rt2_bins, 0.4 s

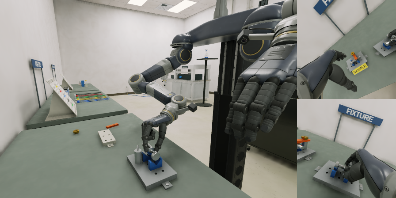R 454 103 912, 44 38 -81, 88 0 47, 12, tips 14 28 124, 15 64 125, 6 45 63, -10 43 55, -22 42 51. L 374 359 1077, 0 0 -100, -100 0 0, 96, tips 15 12 123, 21 -106 124, 4 -106 125, -13 -107 122, -28 -104 102. Base. Camera 660 497 1178, -44 -87 -21, -89 46 -2

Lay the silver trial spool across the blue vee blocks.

0 128 128 123 128 128 128 255 128 129 128 128 128 128 128 128 128 128 128 128 128 128 128 128 128 128 128 128 128 0 128 128 128 128 128 128 128 128 128 128 128 128 128 128 128 128 128 128
